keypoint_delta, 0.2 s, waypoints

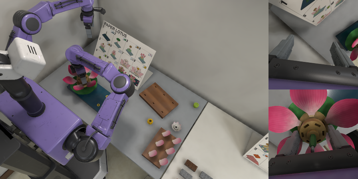R -252 943 657, 0 100 1, 46 1 -89, 72. L -219 827 939, 0 100 0, 0 0 -100, 94. Base. Camera 1085, 6 85 52, 100 -7 0

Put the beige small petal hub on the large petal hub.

R500500501498499503503499494 L500500500 B500500500
